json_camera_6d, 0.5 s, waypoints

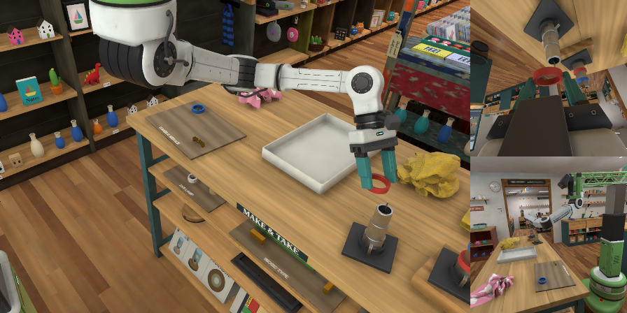R 329 55 847, 18 98 8, 93 -19 32, 57. Base. Camera 757, 4 -79 -61
{"arm": {"position": [0.329, 0.055, 0.847], "rotation": [-0.332, -0.021, 0.943, 0.927, -0.193, 0.322], "gripper": 0.057}, "base": [0.000, 0.000, 0.000]}

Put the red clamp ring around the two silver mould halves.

{"arm": {"position": [0.355, 0.081, 0.837], "rotation": [-0.305, -0.021, 0.952, 0.937, -0.187, 0.296], "gripper": 0.049}, "base": [0.000, 0.000, 0.000]}
